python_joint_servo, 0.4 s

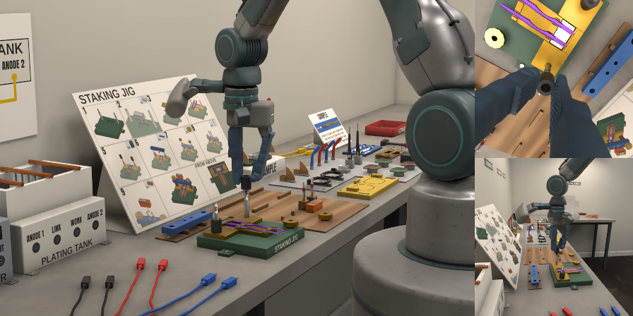R joints -4 27 111 0 41 54, 535 35 104, 1 0 -100, 76 65 1, 19. Torso joints 139. Base. Camera -688 866 454, 81 -55 -21, -56 -83 -1
arm.servo_j([-0.071, 0.472, 1.936, -0.006, 0.718, 0.945])
arm.gripper.move(0.019)
torso.move(0.139)
base.move(0.000, 0.000, 0.000)

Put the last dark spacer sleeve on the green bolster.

arm.servo_j([-0.072, 0.522, 1.951, -0.007, 0.653, 0.947])
arm.gripper.move(0.000)
